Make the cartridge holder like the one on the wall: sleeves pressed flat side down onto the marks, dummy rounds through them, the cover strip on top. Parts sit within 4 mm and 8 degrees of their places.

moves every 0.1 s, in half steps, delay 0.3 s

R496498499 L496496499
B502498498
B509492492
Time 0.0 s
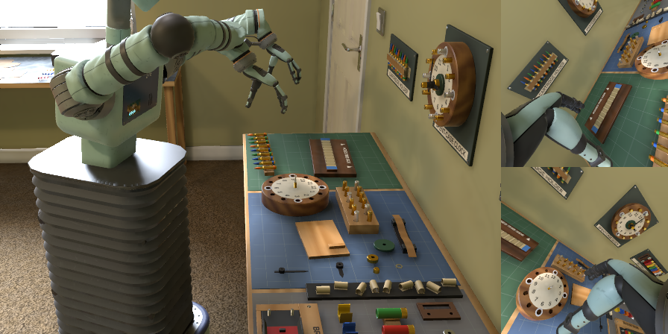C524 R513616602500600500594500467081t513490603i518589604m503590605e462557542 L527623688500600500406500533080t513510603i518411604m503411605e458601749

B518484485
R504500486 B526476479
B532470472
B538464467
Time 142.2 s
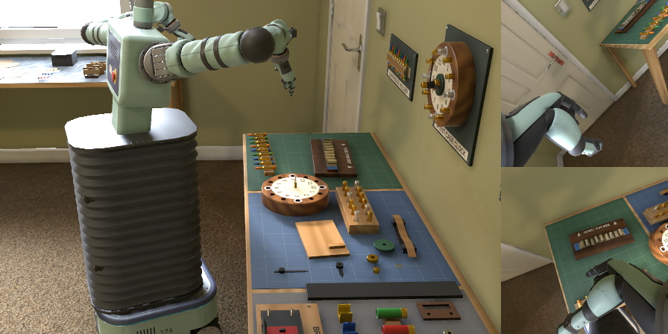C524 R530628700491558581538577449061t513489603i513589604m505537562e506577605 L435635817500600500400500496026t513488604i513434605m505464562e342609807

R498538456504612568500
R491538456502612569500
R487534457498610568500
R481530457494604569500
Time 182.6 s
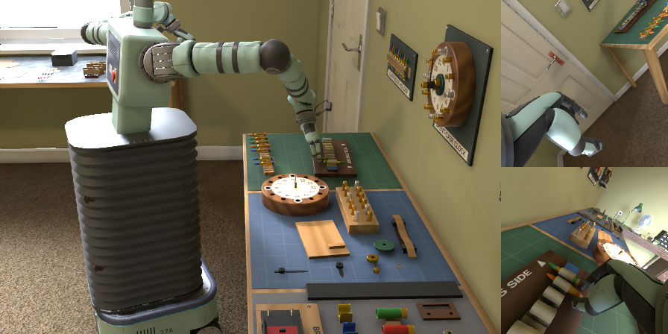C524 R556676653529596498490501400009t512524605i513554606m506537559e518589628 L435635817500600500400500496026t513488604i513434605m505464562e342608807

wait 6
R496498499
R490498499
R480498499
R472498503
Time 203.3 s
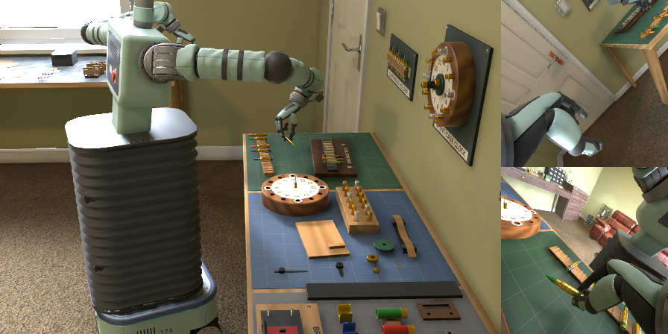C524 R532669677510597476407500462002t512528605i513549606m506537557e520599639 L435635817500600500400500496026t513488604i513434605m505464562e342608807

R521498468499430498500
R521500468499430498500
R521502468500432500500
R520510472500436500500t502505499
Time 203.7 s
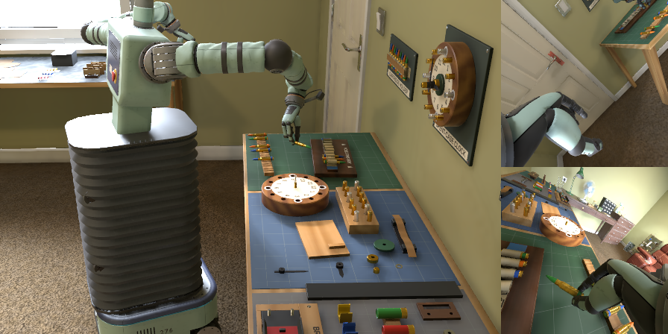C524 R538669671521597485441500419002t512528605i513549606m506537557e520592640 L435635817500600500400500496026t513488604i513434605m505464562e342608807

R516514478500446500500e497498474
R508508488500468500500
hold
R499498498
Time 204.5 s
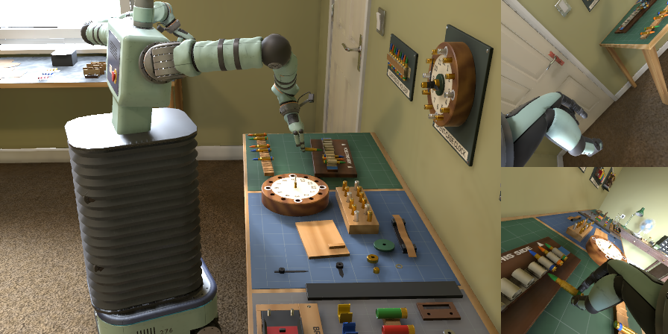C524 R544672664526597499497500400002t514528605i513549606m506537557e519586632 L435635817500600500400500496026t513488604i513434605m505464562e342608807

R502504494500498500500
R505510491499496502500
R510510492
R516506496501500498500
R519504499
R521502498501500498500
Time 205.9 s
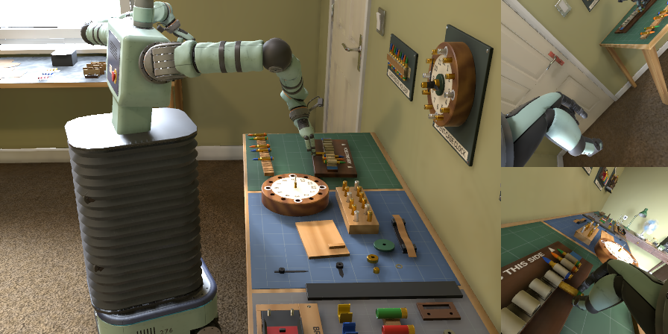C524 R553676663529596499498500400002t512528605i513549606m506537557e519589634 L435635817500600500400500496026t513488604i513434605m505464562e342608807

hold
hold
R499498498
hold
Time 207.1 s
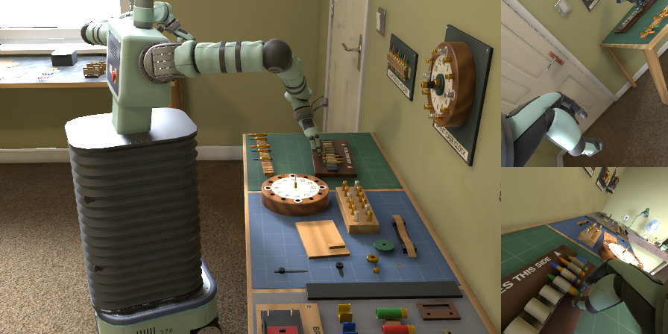C524 R557676663530595500499500400004t512527605i513550606m506537557e520590635 L435635817500600500400500496026t513488604i513434605m505464562e342608807

hold
Rm500500502
Rm500500502
hold
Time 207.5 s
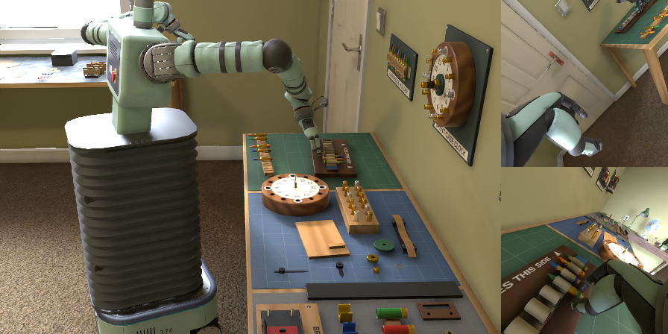C524 R557676663530595500499500400011t512523605i513555606m506537558e520590635 L435635817500600500400500496026t513488604i513434605m505464562e342608807

Rm500500502
hold
hold
Ri500499499
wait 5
R497498497
R492498498
R480496499
R471496500
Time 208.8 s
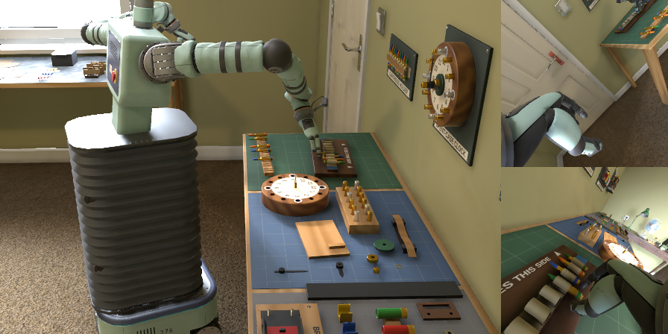C524 R557676663530595500499500400014t512521605i513557605m506537562e520590635 L435635817500600500400500496026t513488604i513434605m505464562e342608807

R479500515
R497502528
R511500522
R517498507
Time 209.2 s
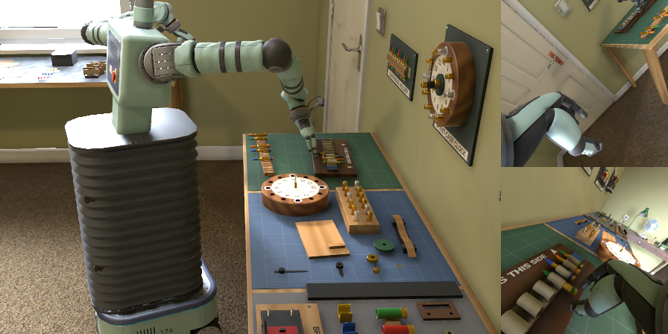C524 R553676663530595500499500400014t512521605i513557605m506537562e519589634 L435635817500600500400500496026t513488604i513434605m505464562e342608807

R519498499
R518498496
R511496497
R505496497
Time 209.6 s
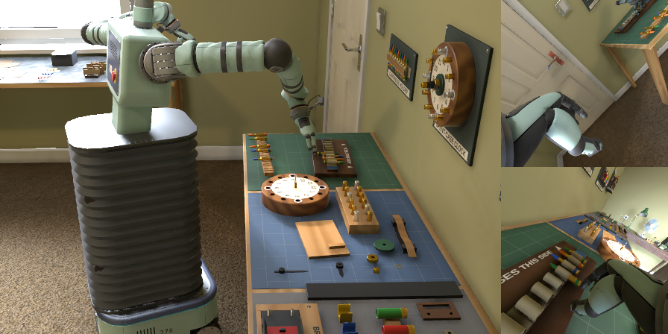C524 R555676668530595499498500400014t512521605i513557605m506537562e520591638 L435635818500600500400500496026t513488604i513434605m505464562e342608807

hold
hold
R494492498
R490484499500502500500
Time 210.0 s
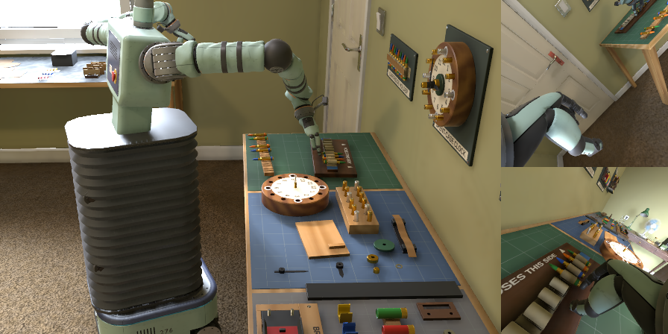C524 R557676668530595500499500400014t512521605i513557605m506537562e520591639 L435635817500600500400500496026t513488604i513434605m505464562e342609807

R487474501500516500500
R484466506500534500500
R476474512502550501500
R471484515501562502500
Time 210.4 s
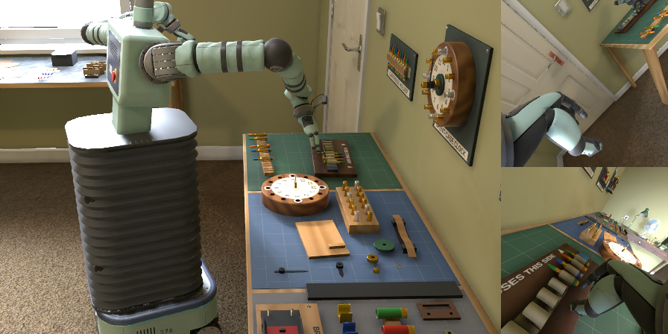C524 R556674668530595499496500400014t512521605i513557605m506537562e520589639 L435635817500600500400500496026t513488604i513434605m505464562e342608807

R469492516499568502500
R469494516499570502500
R467496516501568502500
R467496514502568501500
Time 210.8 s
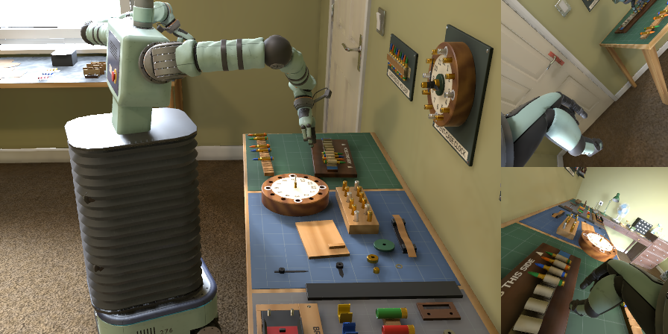C524 R552669670528596489463500407014t512521605i513557605m506537562e520589643 L435635817500600500400500496026t513488604i513434605m505464562e342608807

R467496514502568501500
R469498514502568501500
R470498512502570501500e501536475
R468498512502568501500e498540462
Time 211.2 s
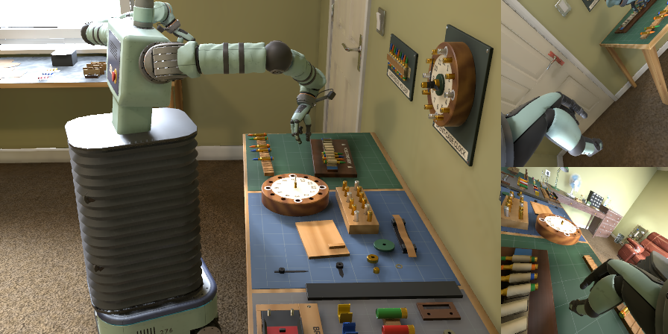C524 R544669674518596477420500440014t512521605i513557605m506537562e520594646 L435635817500600500400500496026t513488604i513434605m505464562e342609807

R468498512502568501500
R468498512502568501500
R468500512502568501500
R468502512502570501500
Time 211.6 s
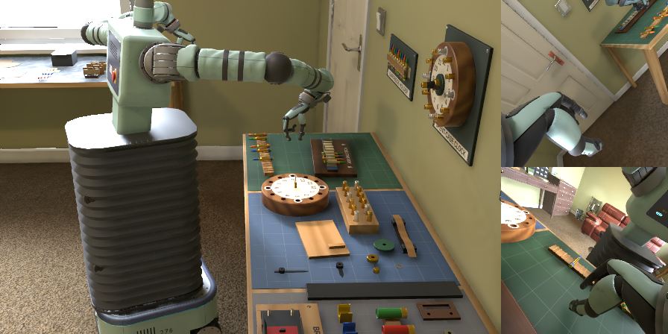C524 R537669678504596472401501488014t512521605i513557605m506537562e520602640 L435635817500600500400500496026t513488604i513434605m505464562e342609807

R470502512502570501500
R467502514502568499500
R467502514502568499500
R468504512502568499500
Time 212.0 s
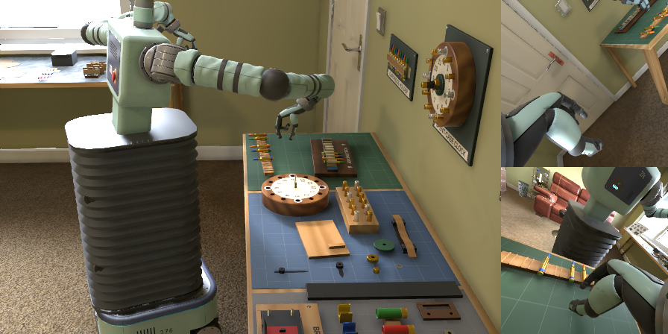C524 R529669681489596475409500541014t512521605i512557605m506537562e517610627 L435635817500600500400500496026t513488604i513434605m505464562e342609807

R468508512502570499500
R468512510502568499500
R473520507502564499500
R482524505502554499500e462530458
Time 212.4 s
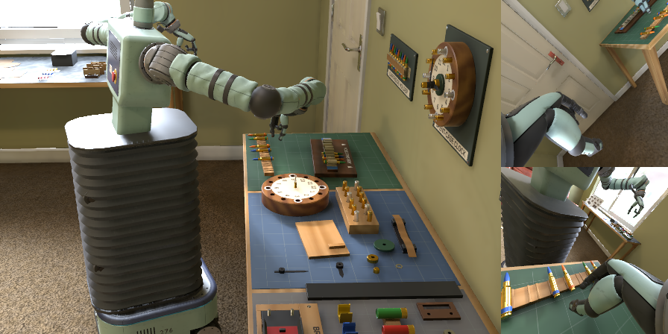C524 R522670685479596484442501581014t512521605i512557605m506537562e511618613 L435635817500600500400500496026t513488604i513434605m505464562e342609807

R491514504502532501500
R496502501
hold
hold
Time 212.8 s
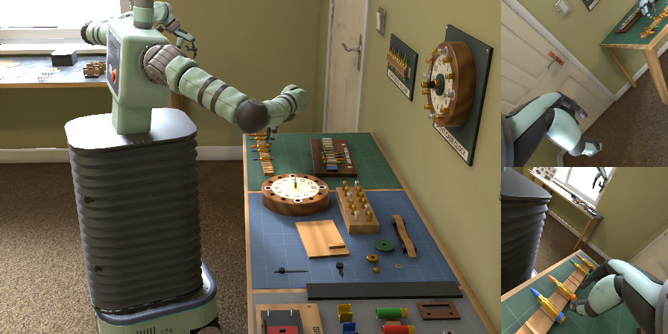C524 R517675687474597497489500599014t512521605i512557605m506537562e501625601 L435634817500600500400500496026t513488604i513434605m505464562e342608807

hold
R497516497t500505499i500498500
R497530497499500498500t500507499i500496500
R499520498
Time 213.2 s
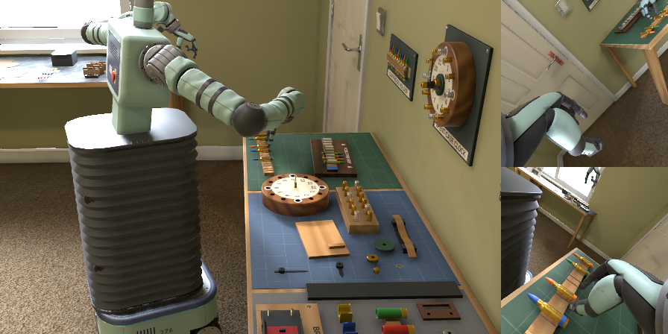C524 R517675688474597498491500600014t512521605i512557605m506537562e501625601 L435635817500600500400500496026t513488604i513434605m505464562e342608807

Rt500505500i500496500
Ri500496500
R499500498t500503500
Rt500499500i500495500
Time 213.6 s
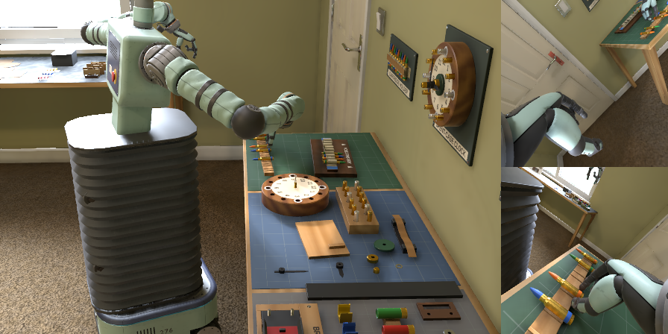C524 R517679687475597497491500600007t512526604i513554605m506537562e500627601 L435634817500600500400500496026t513488604i513434605m505464562e342608807

Ri500495500
hold
Rt501504499i501497499
Rt501506499i501496498m500500498
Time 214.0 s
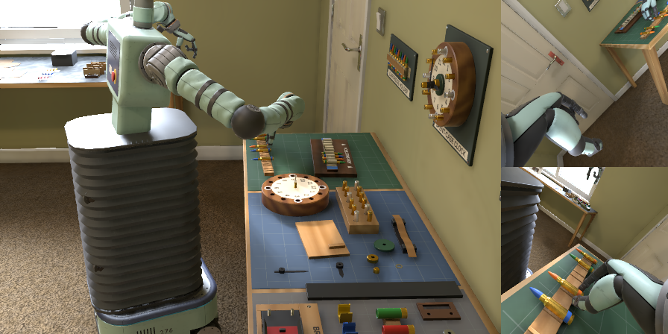C524 R517679687475597497491500600004t512528605i513551605m506537562e500627601 L435635817500600500400500496026t513488604i513434605m505464562e342608807

R499498496500498500500i501496498m500500497
R499480498500490500500
R501464498500480500500t500504499m500500497
R505462497500458500500
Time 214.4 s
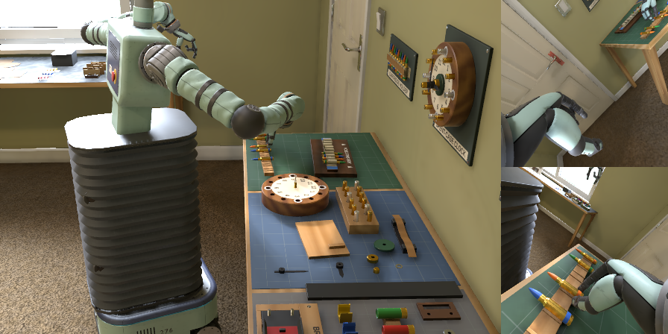C524 R517679688475597497491500600003t513528604i513550605m506537562e500627601 L435635817500600500400500496026t513488604i513434605m505464562e342608807

R510470494500440500500
R515476492500432500500
R518482488500430500500
R520486487498430501500
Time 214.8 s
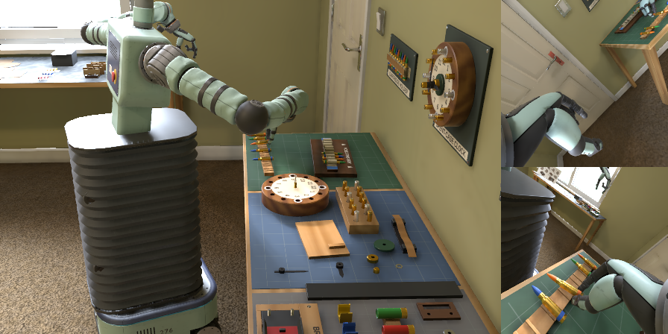C524 R517674687476597493473500596002t513528605i514549605m506537558e504623604 L435634817500600501400500496026t513488604i513434605m505464562e342608807

R520488487498430499500
R521490485500430500500
R521494483500430500500
R521496483499428498500
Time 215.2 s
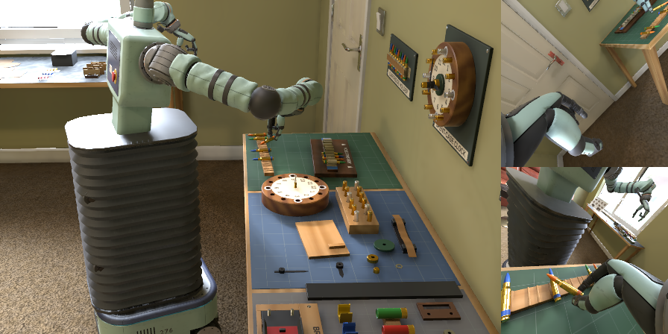C524 R521670684482597481428500569002t512529605i514549605m506537558e513617616 L435635817500600501400500496026t513488604i513434605m505464562e342608807

R521496485499428498500
R521496485498430499500
R523496484498430499500
R522498481501428498500
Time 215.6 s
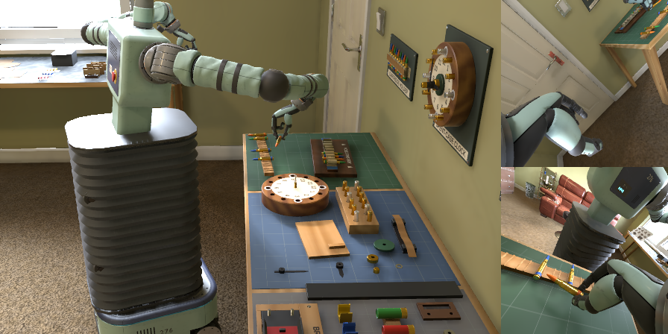C524 R528669680496597475401500515002t512529605i514549605m506537558e519606632 L435635817500600500400500496026t513488604i513434605m505464562e342609807

R522498481501428498500
R522498481498430499500
R522498481498430499500
R522500481501430498500
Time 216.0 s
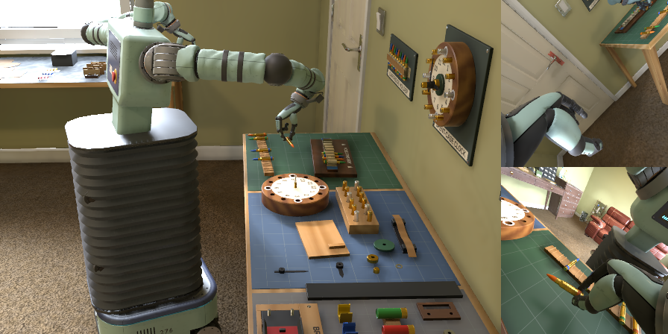C524 R532669678508597476405500469002t512529605i514549605m506537558e520600639 L435635817500600500400500496026t513488604i513434605m505464562e342609807

R522500481500430500500
R522500481500430500500
R522502481501432498500
R519508482500436500500
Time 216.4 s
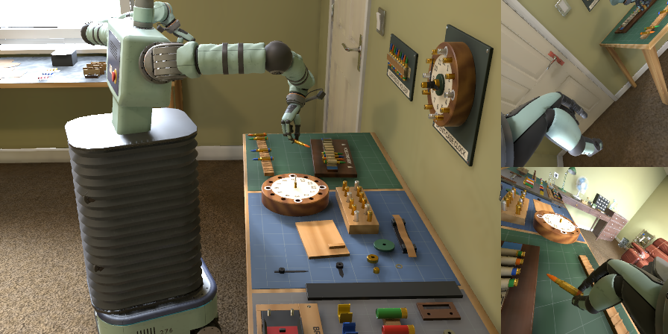C524 R538669674520596483435500424002t512529605i514549605m506537558e520592642 L435635817500600500400500496026t513488604i513434605m505464562e342609807

R514512485500444500500
R506508491500468500500
Rt501505499
hold
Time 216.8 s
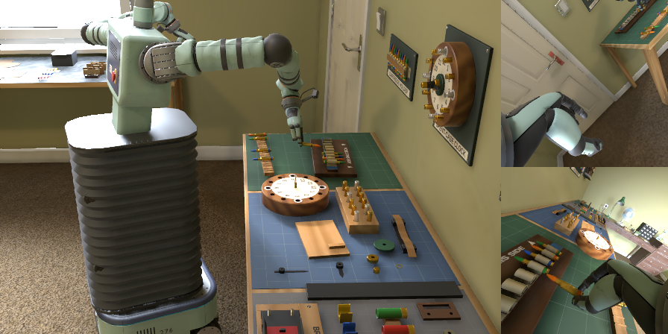C524 R543671671526597495482500402002t512529605i514549605m506537558e520587640 L435635817500600500400500496026t513488604i513434605m505464562e342609807

hold
R499498498
hold
hold
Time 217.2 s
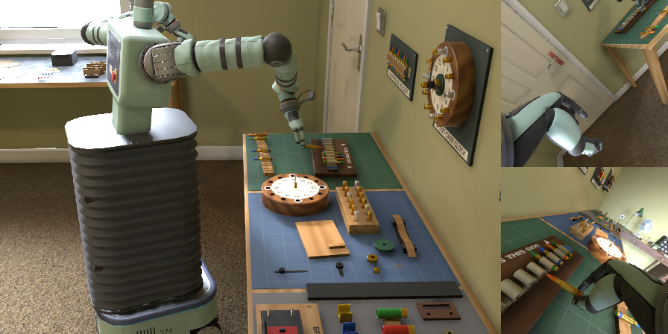C524 R544672670526597499497500400002t513529605i514549605m506537558e520586638 L435635817500600500400500496026t513488604i513434605m505464562e342609807

hold
R502504494501498498500
R506512491501494496500e502518494
R510512492
R516508496501500498500
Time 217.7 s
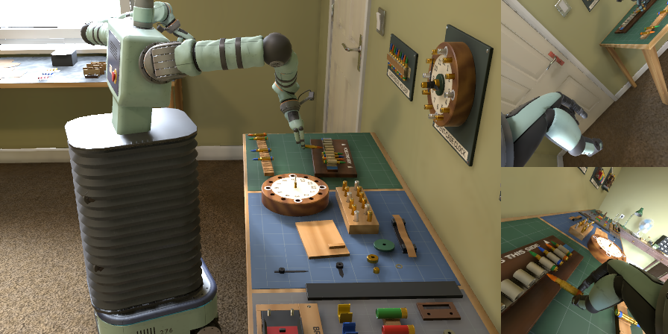C524 R544672670526597499496500400002t513529605i514550605m506537558e520587638 L435635817500600500400500496026t513488604i513434605m505464562e342609807

R519504499501500498500
R521500499501500496500
R521500499
R521500499501500496500
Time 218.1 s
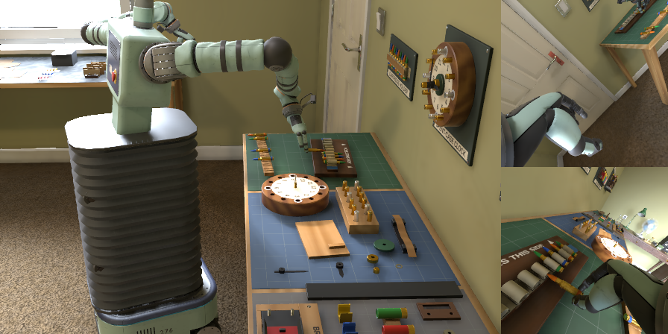C524 R547675669528596500498500400002t513529605i514550605m506537558e520589637 L435635817500600500400500496026t513488604i513434605m505464562e342609807

R519498499
R515498498499500496500
R515498498
R515498498501500496500
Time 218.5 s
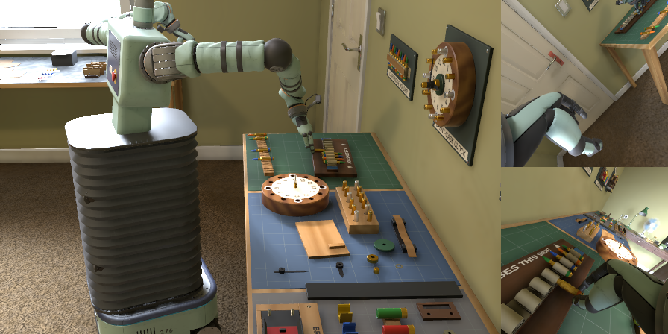C524 R552676669530595500498500400002t513529605i514550605m506537558e520590638 L435635817500600500400500496026t513488604i513434605m505464562e342609807

R513498499
R509498498
R505498497
hold
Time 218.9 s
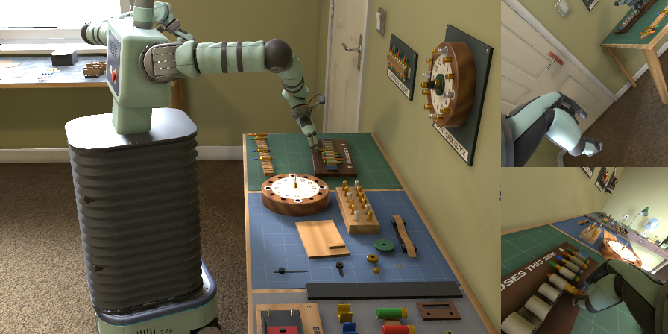C524 R556676669532595500498500400002t513529605i514550605m506537558e520591639 L435635817500600500400500496026t513488604i513434605m505464562e342609807

hold
Rt501503499i500497500
Rt500501500i500499500
Rt500499500i500500499
Rt500498500i500501499
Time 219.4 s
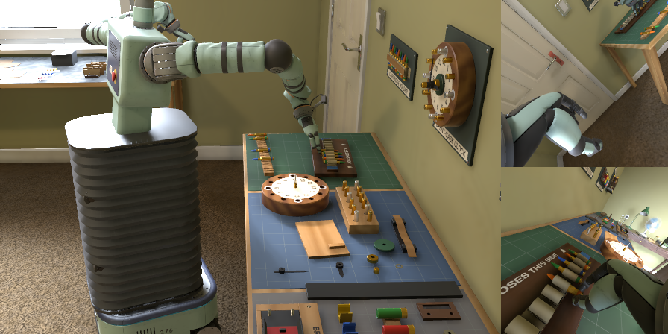C524 R557676669533595500498500400002t513529605i514550605m506537558e520591639 L435635817500600500400500496026t513488604i513434605m505464562e342609807

Rt500498500i500502500
Rt500498500i500503500
Rt500494500i500506501m500500501
Rm500500502
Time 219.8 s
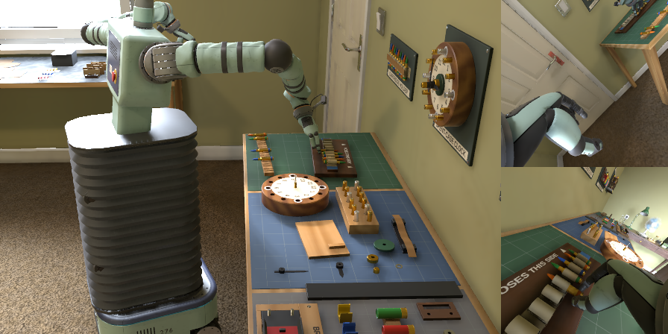C524 R557676669533595500498500400004t513527605i513550605m506537558e520591639 L435635817500600500400500496026t513488604i513434605m505464562e342609807

hold
Ri499502500m500500502
hold
Rm499500502
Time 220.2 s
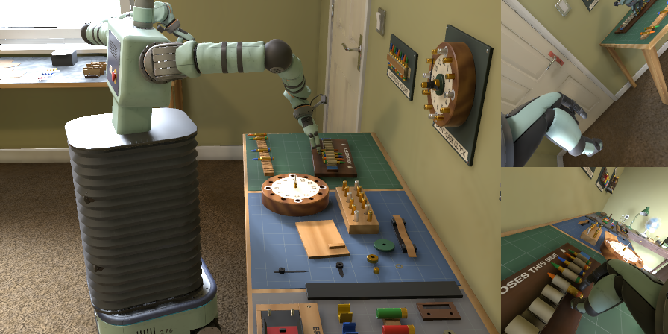C524 R557676669533595500498500400012t512522605i513556606m506537559e520591639 L435635817500600500400500496026t513488604i513434605m505464562e342609807

hold
Rm500500502
hold
R496498499m500500501
R490498497
R480496497
R471496500
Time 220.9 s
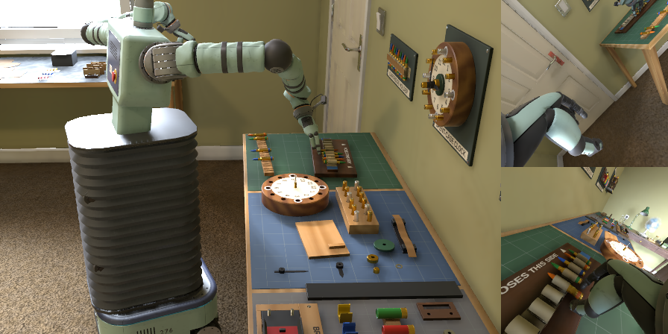C524 R557676669533595500498500400014t512521605i513558606m505537562e520591639 L435635817500600500400500496026t513488604i513434605m505464562e342609807

R480500513
R495502526
R509500521
R517498507
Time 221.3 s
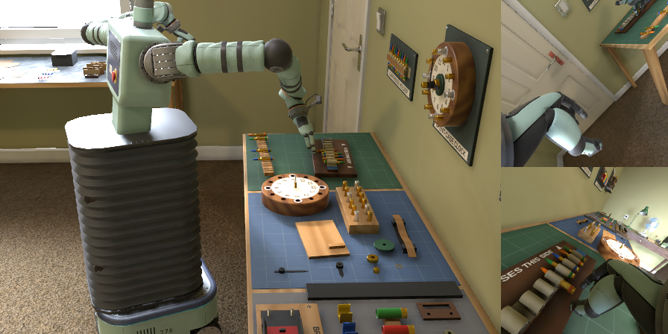C524 R553676670533594500499500400014t512521605i513558606m505537562e520591639 L435635817500600500400500496026t513488604i513434605m505464562e342609807

R519498499
R518496496
R511496497
R504498499
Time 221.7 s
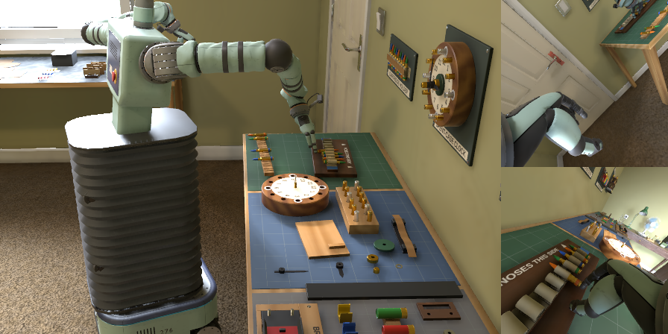C524 R555676674533595500498500400014t512521605i513558606m505537562e520592643 L435635818500600500400500496026t513488604i513434605m505464562e342609807

hold
hold
hold
hold
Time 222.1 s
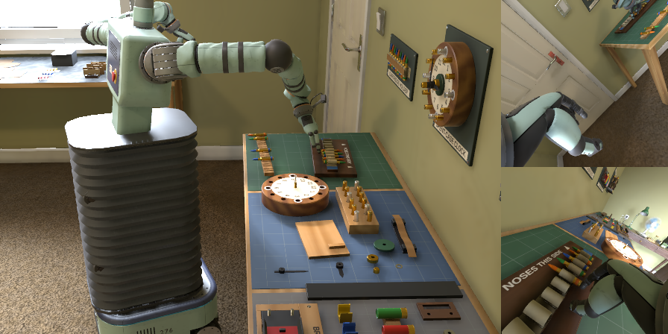C524 R557676674532595500498500400014t512521605i513558606m505537562e520592643 L435635817500600500400500496026t513488604i513434605m505464562e342609807

hold
R499496496
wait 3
R495492496
R490484497500502500500
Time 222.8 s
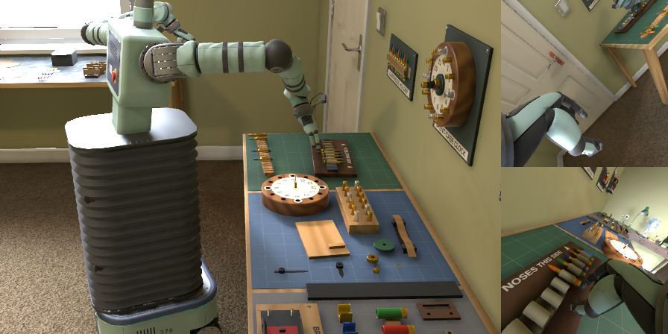C524 R558676673533595500498500400014t512521605i513558606m505537562e520592643 L435635817500600500400500496026t513488604i513434605m505464562e342609807

R486474496499514502500
R485466496499532502500
R479474494502550501500
R473486493502562501500
R472492490499568502500
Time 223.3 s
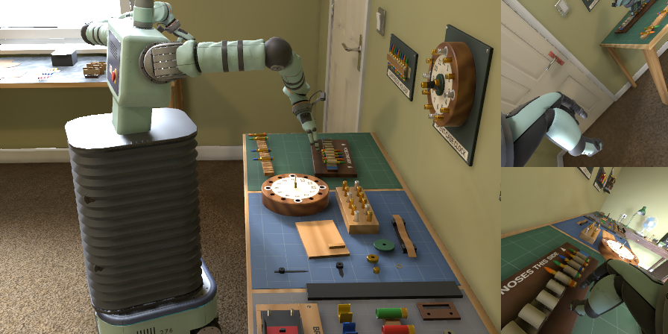C524 R556673673532595498494500400014t512521605i513558606m505537562e520590643 L435635817500600500400500496026t513488604i513434605m505464562e342609807

R470494488501570502500
R470496490501570502500
R470496488501568502500
R470496488501568502500
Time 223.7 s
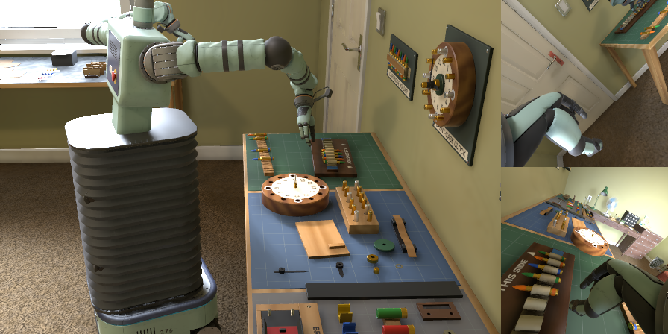C524 R550669672528595485451500413014t512521605i513558606m505537562e520591645 L435635817500600500400500496026t513488604i513434605m505464562e342609807

R470496488502568501500
R470498488502568501500e496532453
R471498486502568501500
R471498486502570501500
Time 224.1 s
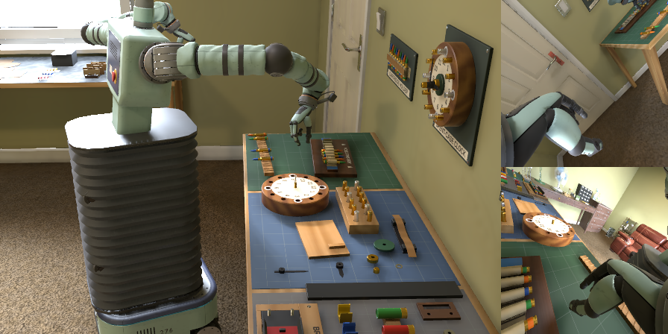C524 R543669669515595474413500450014t512521605i513558606m505537562e520595641 L435635817500600500400500496026t513488604i513434605m505464562e342609807

R469500485502570501500
R469500485502568501500
R471500486504568501500
R471502486502568499500
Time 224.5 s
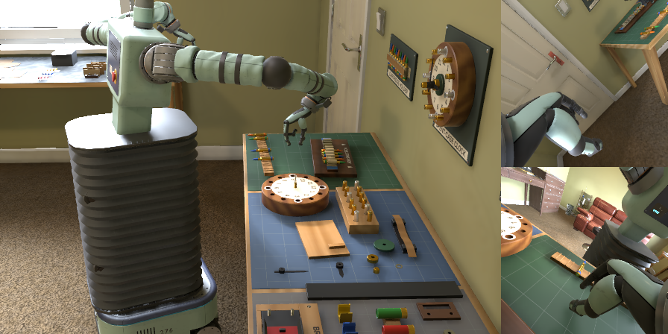C524 R536669667500596471400501502014t512521605i513558606m505537562e519602629 L435635817500600500400500496026t513488604i513434605m505464562e342609807

R468502487502568499500
R468502487502570501500
R469504485502570501500
R471508486502570499500
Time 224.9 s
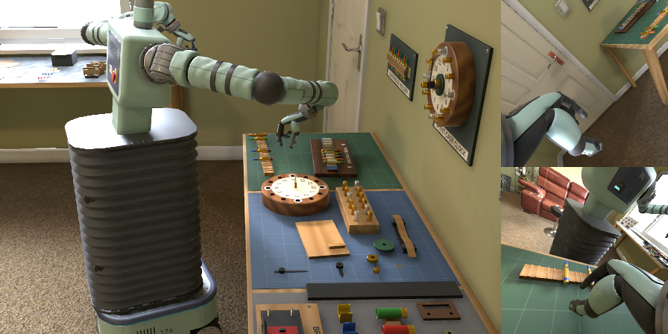C524 R530669665487596476414501552014t512521605i513558606m505537562e513608612 L435635817500600500400500496026t513488604i513434605m505464562e342609807

R473512486502568499500
R476520489502562499500
R483524493502554499500
R491514495502532501500
